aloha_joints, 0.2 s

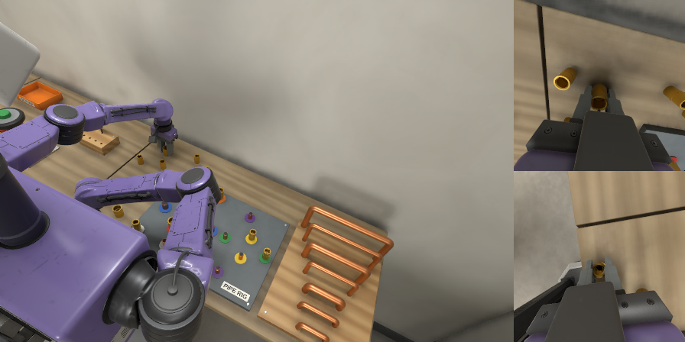R joints 82 -17 66 89 -97 -51 40, 260 259 874, 0 44 -90, 100 0 0, 21. L joints 80 17 74 36 -56 -85 43, 661 230 874, 0 0 -100, 0 -100 0, 29. Torso joints 825. Base. Camera -39 -369 1741, 66 18 -73, 40 -91 14
[1.403, 0.299, 1.285, 0.635, -0.970, -1.477, 0.755, 0.30, 1.427, -0.304, 1.145, 1.548, -1.689, -0.896, 0.701, 0.23, 0.825, 0.000, 0.000, 0.000]

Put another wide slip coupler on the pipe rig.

[1.402, 0.298, 1.285, 0.633, -0.970, -1.477, 0.754, 0.00, 1.506, -0.274, 1.221, 1.623, -1.610, -0.962, 0.721, 0.00, 0.826, 0.000, 0.000, 0.000]
